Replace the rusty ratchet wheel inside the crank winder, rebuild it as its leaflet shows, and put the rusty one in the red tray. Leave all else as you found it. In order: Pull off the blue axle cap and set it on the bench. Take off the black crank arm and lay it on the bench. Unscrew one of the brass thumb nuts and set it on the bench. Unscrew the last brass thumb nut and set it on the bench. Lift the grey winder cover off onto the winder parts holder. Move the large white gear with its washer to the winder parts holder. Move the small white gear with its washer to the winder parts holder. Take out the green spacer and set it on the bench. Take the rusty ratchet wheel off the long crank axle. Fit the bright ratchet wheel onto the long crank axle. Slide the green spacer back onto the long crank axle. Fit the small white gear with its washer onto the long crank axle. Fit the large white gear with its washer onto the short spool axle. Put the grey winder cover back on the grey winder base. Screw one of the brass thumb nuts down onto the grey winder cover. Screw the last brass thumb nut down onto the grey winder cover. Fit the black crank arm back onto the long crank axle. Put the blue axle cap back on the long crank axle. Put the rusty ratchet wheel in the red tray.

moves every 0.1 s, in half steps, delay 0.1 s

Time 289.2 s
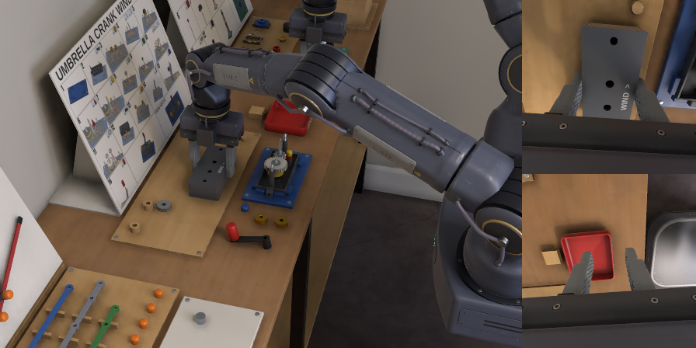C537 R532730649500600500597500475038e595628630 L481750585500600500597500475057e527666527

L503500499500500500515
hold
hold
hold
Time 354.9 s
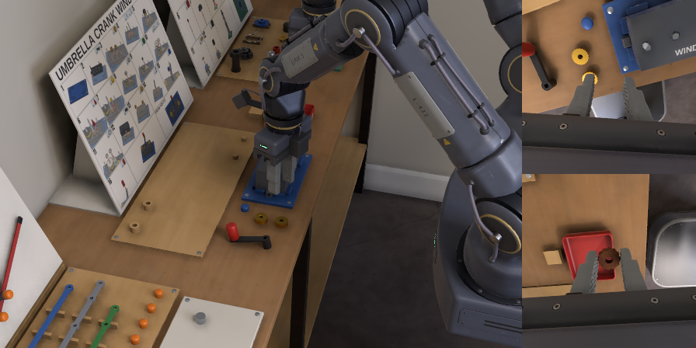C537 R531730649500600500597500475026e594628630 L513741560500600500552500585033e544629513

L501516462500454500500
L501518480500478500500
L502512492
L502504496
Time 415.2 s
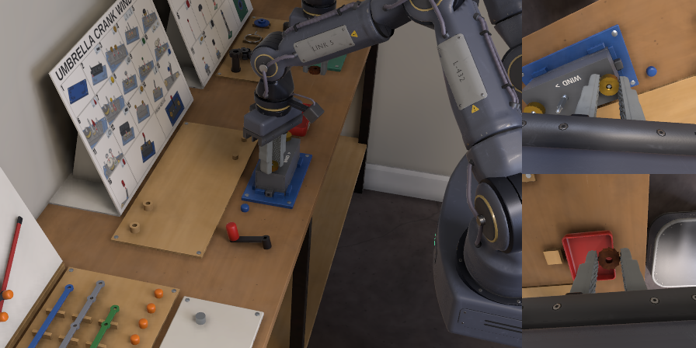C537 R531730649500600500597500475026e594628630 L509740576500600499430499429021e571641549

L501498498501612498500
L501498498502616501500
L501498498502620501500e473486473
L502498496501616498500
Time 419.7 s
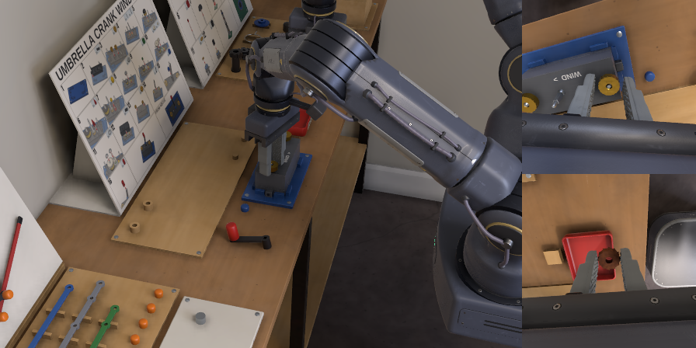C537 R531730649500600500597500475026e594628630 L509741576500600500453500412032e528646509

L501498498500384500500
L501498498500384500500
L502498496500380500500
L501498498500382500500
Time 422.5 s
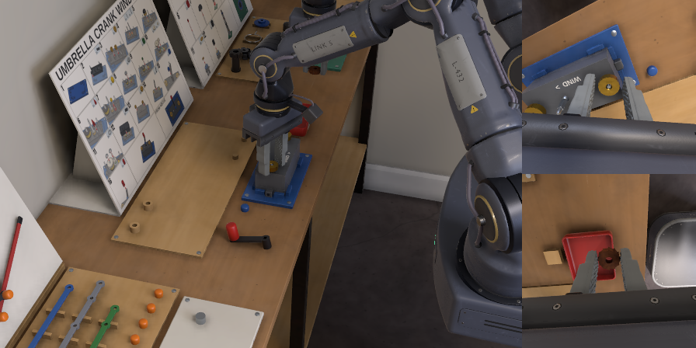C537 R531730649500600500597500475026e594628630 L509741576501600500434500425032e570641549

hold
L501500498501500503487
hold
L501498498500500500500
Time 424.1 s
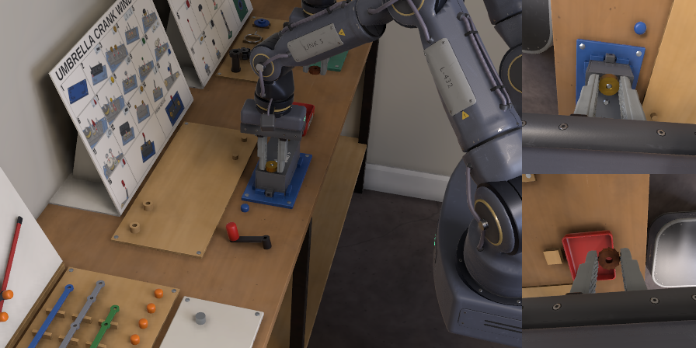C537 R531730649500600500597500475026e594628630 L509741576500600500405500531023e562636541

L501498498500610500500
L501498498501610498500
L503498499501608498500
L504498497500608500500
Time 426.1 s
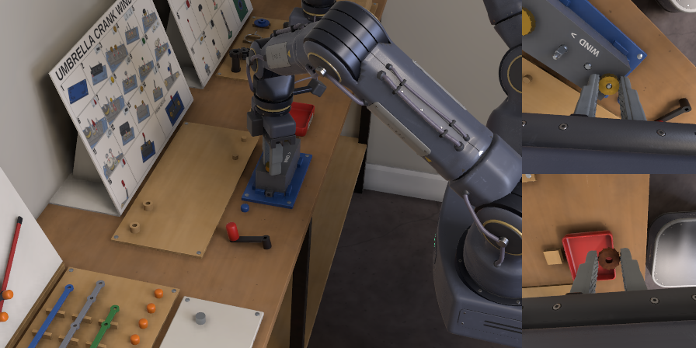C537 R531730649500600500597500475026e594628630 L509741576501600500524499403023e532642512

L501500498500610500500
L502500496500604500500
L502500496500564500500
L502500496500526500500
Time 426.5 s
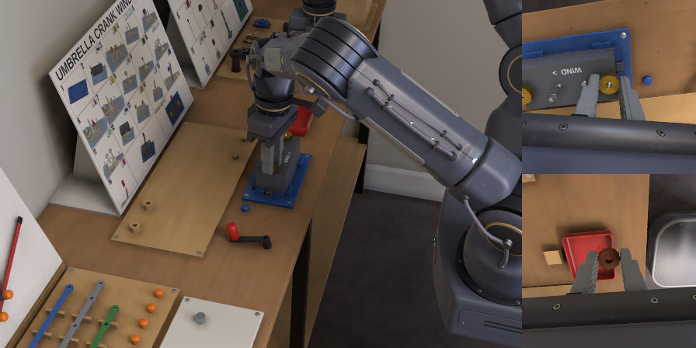C537 R531730649500600500597500475026e594628630 L509741576500600500447500415023e528646509

hold
hold
L501500498500500500510
hold
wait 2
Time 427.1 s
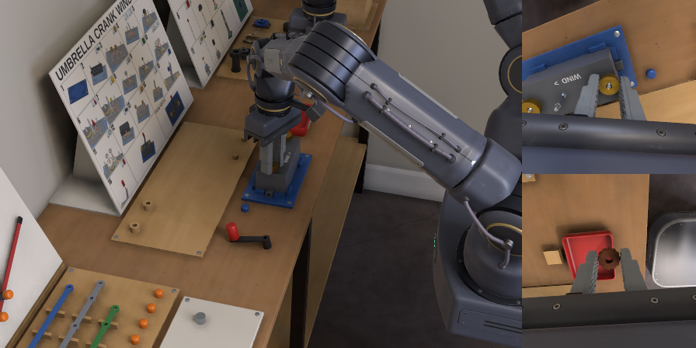C537 R531730649500600500597500475026e594628630 L509741576500600500438500422023e528647508

hold
hold
L501496498
L502486496500498500500
L502474496502494501500
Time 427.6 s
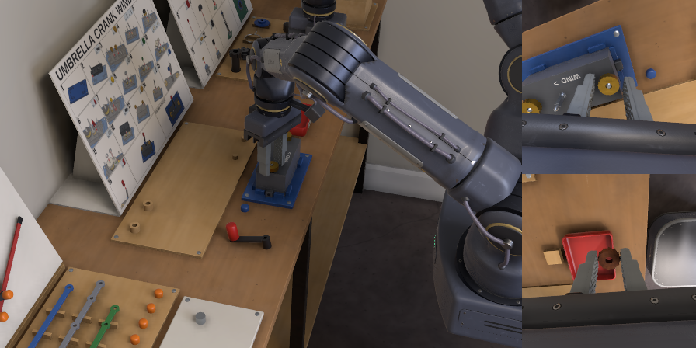C537 R531730649500600500597500475026e594628630 L509741576500600499438499422033e528647508

L501462489502476501500
L498460481501452503493
L498480470502426505500
L497498462502402505500
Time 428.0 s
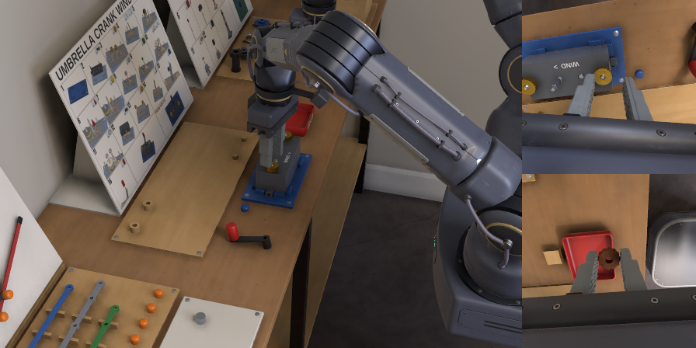C537 R531730649500600500597500475026e594628630 L509734573498600500460499408033e530642506

L495508457502392505500
L495510457499392506500
L498512456496392507500
L498512456496392507500
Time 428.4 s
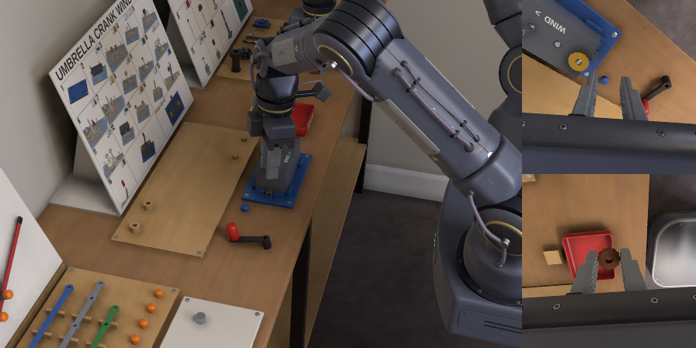C537 R531730649500600500597500475026e594628630 L507736565494600497537500407026e535635505

L498512456496390507500
L499512454495390504500
L500512455495394502500
L500510457493394501500
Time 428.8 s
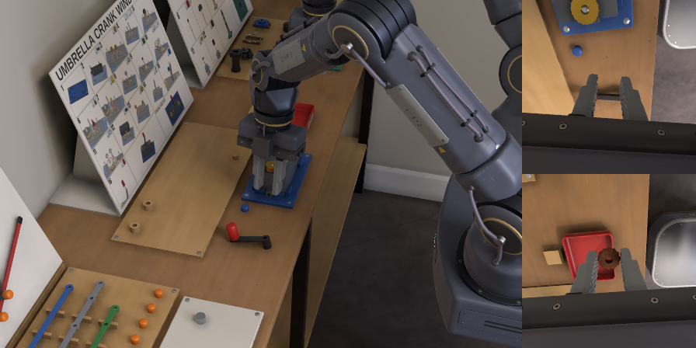C537 R531730649500600500597500475026e594628630 L507739555496599489593500464026e540631508

L500512457491390500500
L501512458494392499500
L503512459495392497500
L502510461495394497500
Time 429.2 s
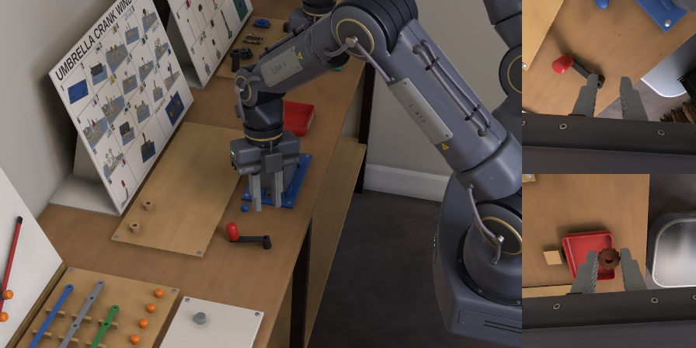C537 R531730649500600500597500475026e594628630 L507741546507599485590500544026e541631511

L501512462494398495500
L502510465496406494500
L501508476497430496500
L501504485499458497500
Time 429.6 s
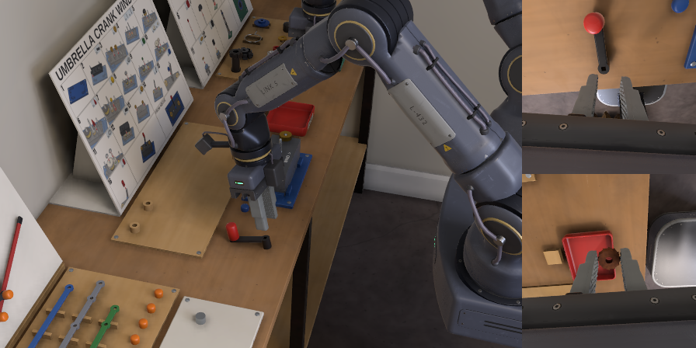C537 R531730649500600500597500475026e594628630 L507744539520598492538500593026e540632509

L502502492501480498500
hold
hold
hold
L501508498
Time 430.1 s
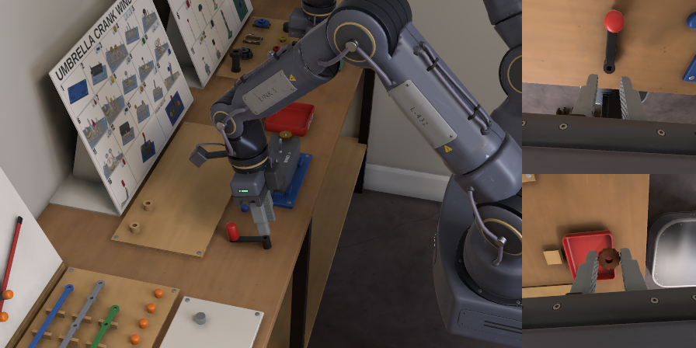C537 R531730649500600500597500475026e594628630 L507744538522597495525500597026e539632508

L501520498499500502500
L501534498
L503542499
L501536498
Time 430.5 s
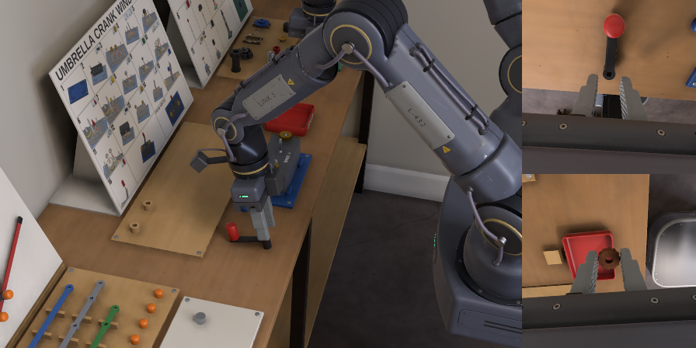C537 R531730649500600500597500475026e594628630 L507749538521598494525500597026e538634509

L501520498
L501508498
hold
hold
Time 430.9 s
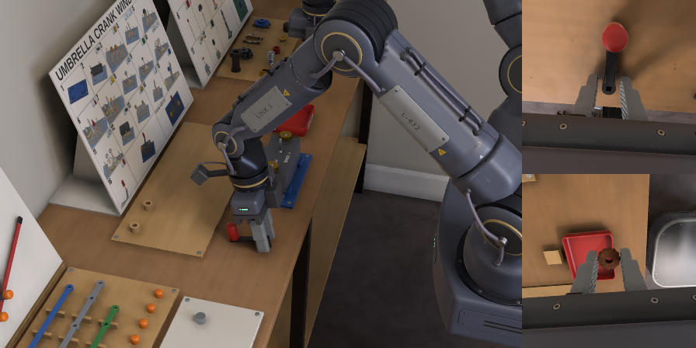C537 R531730649500600500597500475026e594628630 L507754538521598494525500597026e536637511

L503498499500500500482
hold
hold
hold
hold
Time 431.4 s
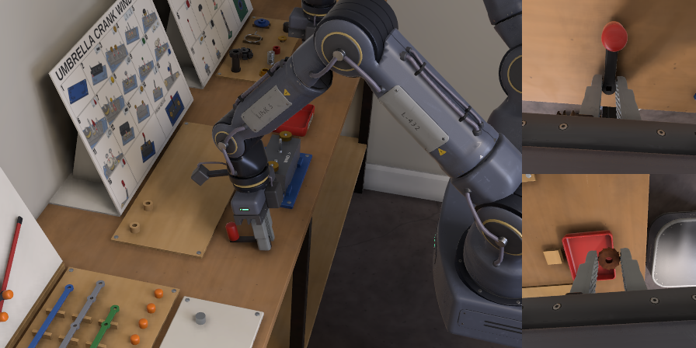C537 R531730649500600500597500475026e594628630 L507754538521598494525500597015e536637511

hold
L501498498
L501488498
L501474498
L501452498
L501432498e526466489
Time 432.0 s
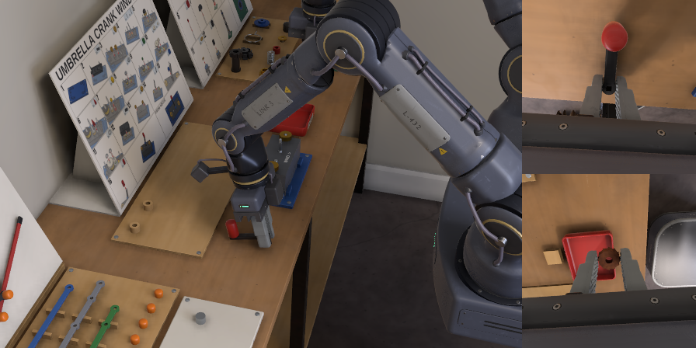C537 R531730649500600500597500475026e594628630 L507752538521598494525500597015e537636510

L502416501e532460485
L502412505e533464483
L504430522501500503500
L506450546502500505500
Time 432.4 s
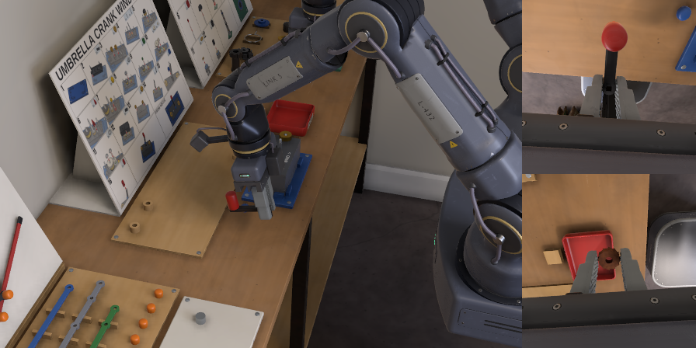C537 R531730649500600500597500475026e594628630 L507735538521598494525500597015e544627506

L509472574503500508500
R501498498 L512488596503500511500
L514492608503500513500
L517492612504498513500
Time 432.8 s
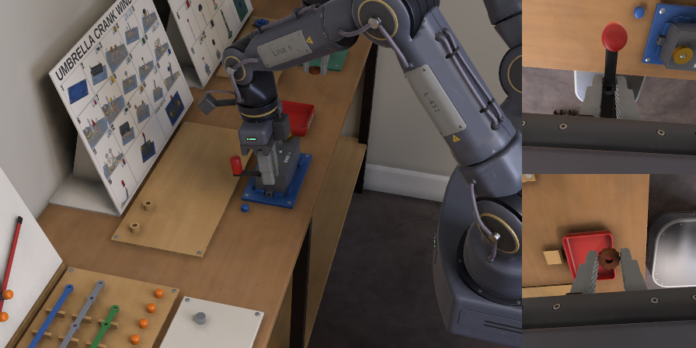C537 R531730649500600501597500475026e594628630 L509728554515599496525500597015e548626512

L516492609504500513500
L515492607504500513500
L513494592505500512500
L511494575504500509500
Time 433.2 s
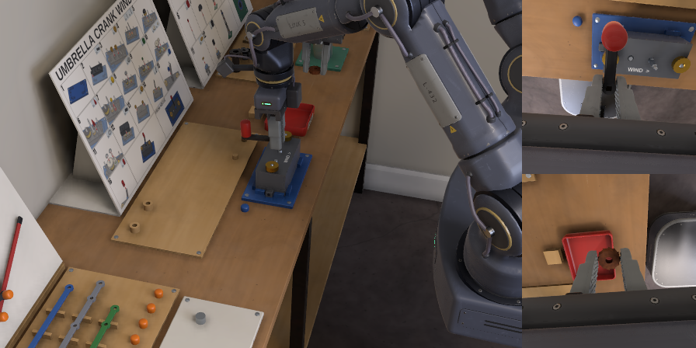C537 R531730649500600500597500475026e594628630 L512727578505600498524501597015e553630526

L507494553504500506500
L505496530
L502498510501500503500
hold
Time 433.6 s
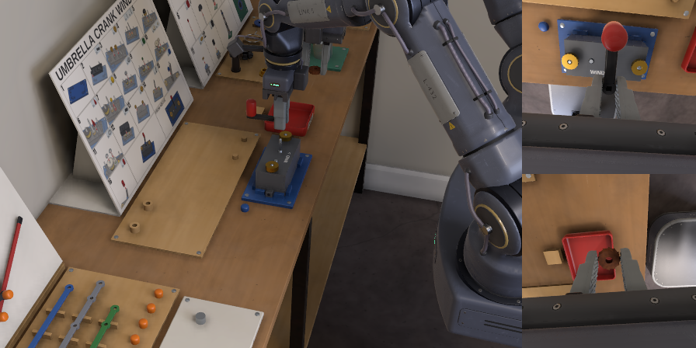C537 R531730649500600500597500475026e594628630 L513726591501600500524500597015e555634533

L501498498
hold
L501500498
L502510496
L502522496
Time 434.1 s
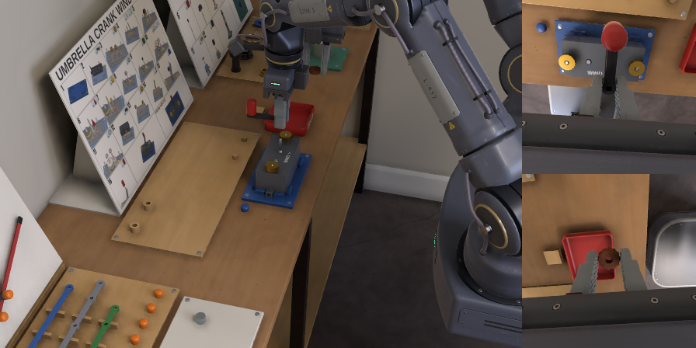C537 R531730649500600500597500475026e594628630 L513726591500600500525500597015e555634534

L502534496
L502540496
L502532496
L501518498
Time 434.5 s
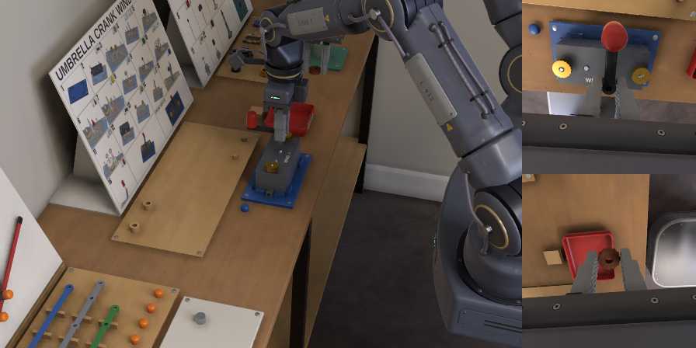C537 R531730649500600500597500475026e594628630 L513734591500600500525500597015e554637535

L501508498
hold
hold
hold
L502506496
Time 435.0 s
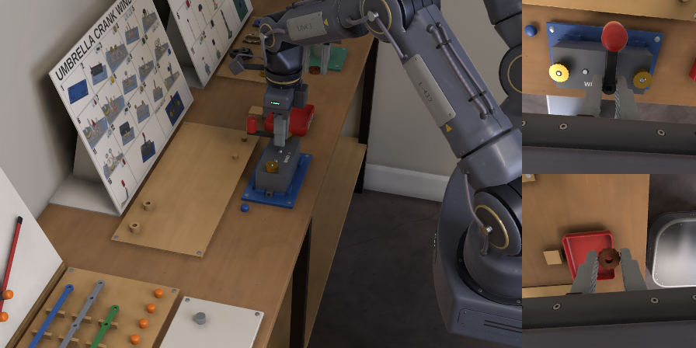C537 R531730649500600500597500475026e594628630 L513736591500600500525500597015e553638536

L502514496
L501518498
L501514498
hold
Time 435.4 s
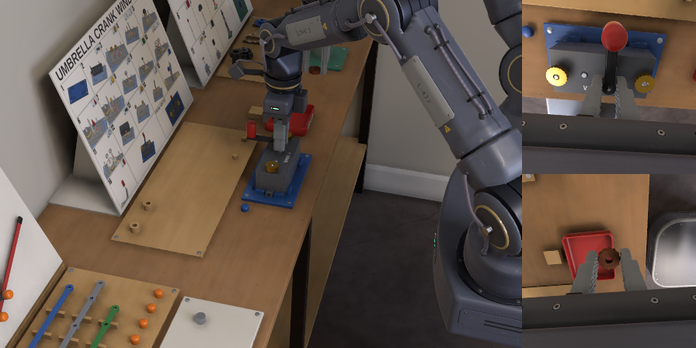C537 R531730649500600500597500475026e594628630 L513739591500600500525500597015e553639537

hold
hold
L501500498502500501511
hold
hold
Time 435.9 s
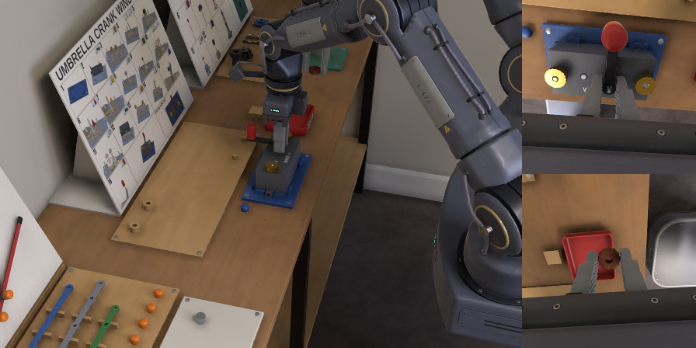C537 R531730649500600500597500475026e594628630 L513739591500600500525500597015e553639537

hold
hold
hold
L502492496
L502482496
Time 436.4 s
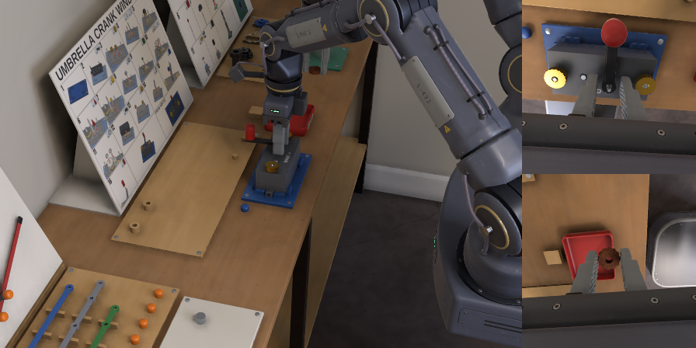C537 R531730649500600500597500475026e594628630 L513739591500600500524500597026e553639537

L499464497500504500500
L498444495501508498500
L496444487501518498503
L488458476500536500500
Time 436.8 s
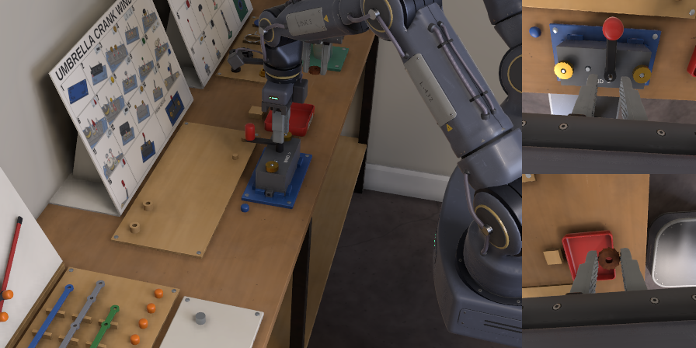C537 R531730649500600500597500475026e594628630 L513731590501600501529499596026e554636534

L480486465500556500500
L471512451500576500500
L467532442500592500500
L464538439500600500500
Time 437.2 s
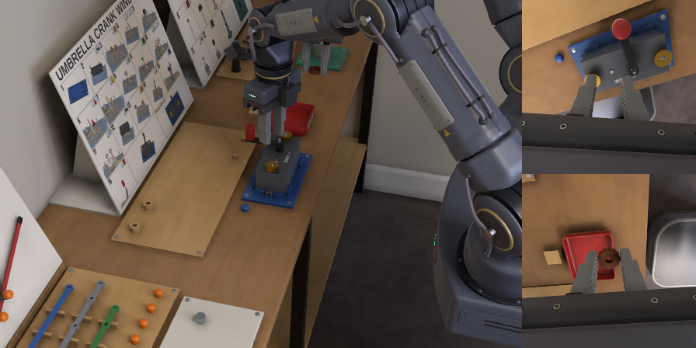C537 R531730649500600500597500475026e594628630 L508730582501600500569499572029e549634527

L465538437500600500500
L465540437500600500500
L469536446502588501500
L475534456502572501500
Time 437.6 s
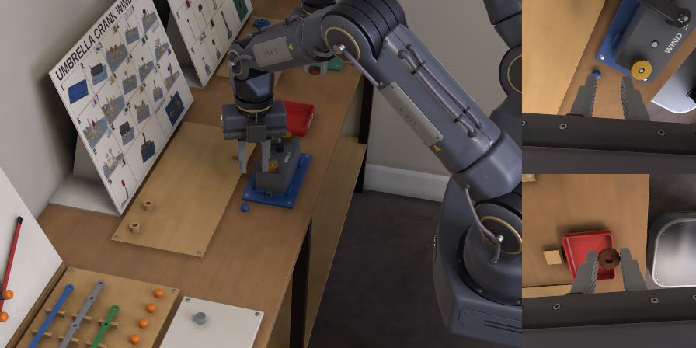C537 R531730649500600500597500475026e594628630 L500739569501600500600499506029e539637516

L484530469500548500500
L492526485500524500500
L498518495
L502508496499502502500
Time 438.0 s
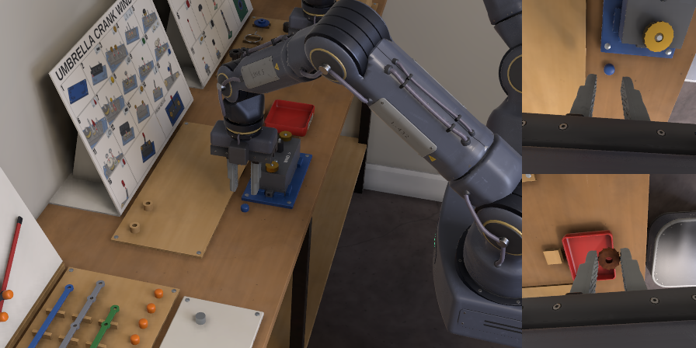C537 R531730649500600500597500475026e594628630 L496745564501600500597499475029e533641511

hold
hold
hold
L502510501
L502522501
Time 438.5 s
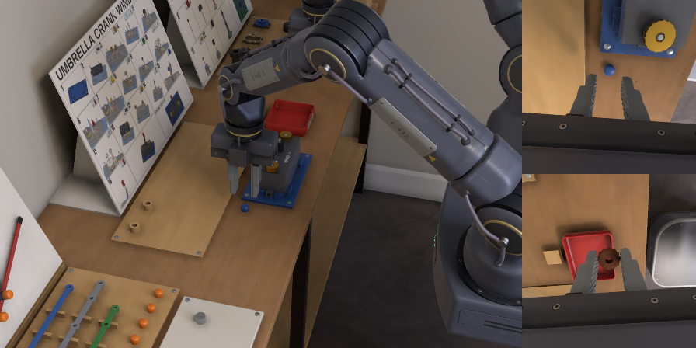C537 R531730649500600500597500475026e594628630 L497746564500600500597500475029e533641512

L503534499
L501542498
L501536498
L501520498
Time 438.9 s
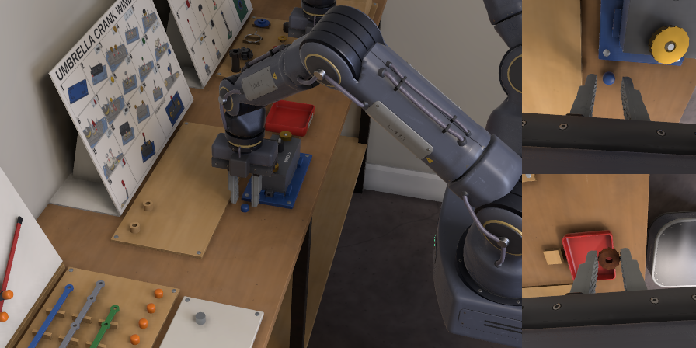C537 R531730649500600500597500475026e594628630 L497753564500600499597499475029e531645514

L501508498
hold
hold
hold
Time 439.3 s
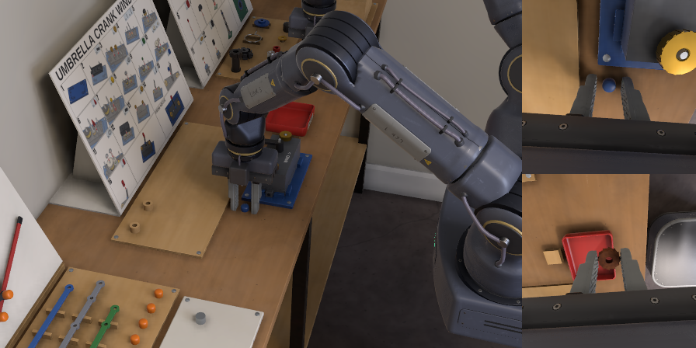C537 R531730649500600500597500475026e594628630 L497756564500600500597500475029e530646515

L502498496502500501479
hold
L501498498
hold
hold
